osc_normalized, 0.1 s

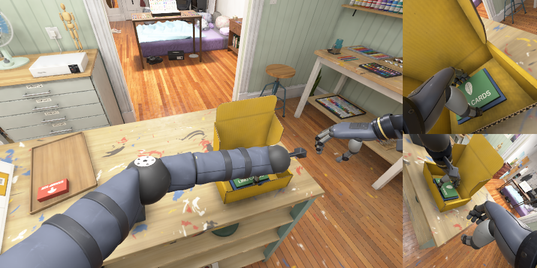R 527 -413 147, 3 4 -100, 64 76 6, 40, tips 15 19 124, 21 74 125, 4 75 125, -13 75 122, -28 77 109. L 547 -180 32, 0 0 -100, -97 -26 0, 80, tips 16 0 124, 21 -95 125, 4 -95 125, -13 -95 121, -28 -91 108. Base. Head -1 42. Camera 134 -2 592, 74 -1 -67, -2 -100 0

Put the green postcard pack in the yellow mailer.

[0.000, 0.000, 0.000, 0.000, 0.000, 0.000, 0.16, 0.000, 0.000, 0.000, 0.000, 0.000, 0.000, 0.000, 0.000, 0.000, 0.000, 0.000, 0.000, 0.000, 0.000, 0.000, 0.000, 0.000, 0.000, 0.000, 0.000, 0.000, -0.68, 0.000, 0.015, -0.001, 0.000, -0.013, -0.006, 0.000, -0.012, 0.000, 0.000, -0.006, 0.000, 0.000, -0.011, -0.010, 0.000, 0.000, 0.000, 0.000, 0.000]
